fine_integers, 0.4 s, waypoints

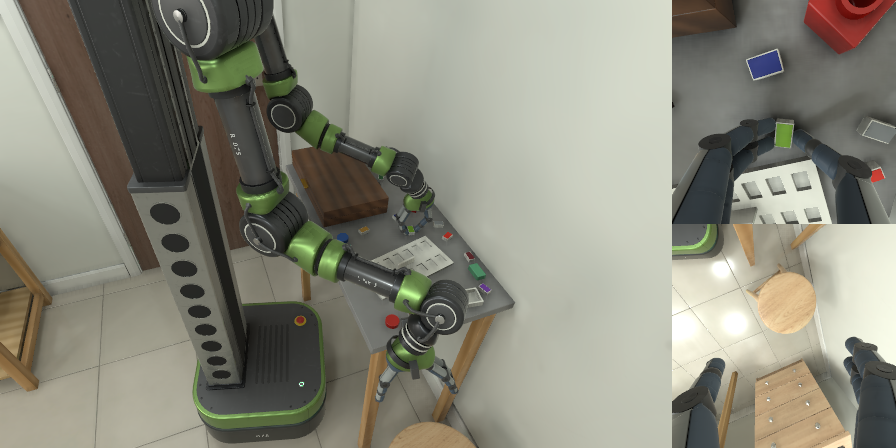R 399 -466 888, 20 -16 -97, 98 2 20, 126, tips 0 -75 146, 12 74 147, -12 74 147. L 517 73 818, -5 -1 -100, 100 7 -5, 18, tips 0 18 146, 12 -17 147, -12 -17 147. Base. Camera 192 -831 1700, 7 73 -68, 100 -8 2
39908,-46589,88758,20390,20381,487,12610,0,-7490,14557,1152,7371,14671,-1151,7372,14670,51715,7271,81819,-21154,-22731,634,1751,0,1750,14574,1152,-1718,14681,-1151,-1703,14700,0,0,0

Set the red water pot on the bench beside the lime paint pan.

39909,-46623,88726,20324,20347,581,12610,0,-7483,14560,1152,7360,14675,-1151,7360,14675,51652,7293,81724,-21151,-22723,643,51,0,1007,14311,1152,-1135,14511,-1151,-1118,14521,26,-19,-3
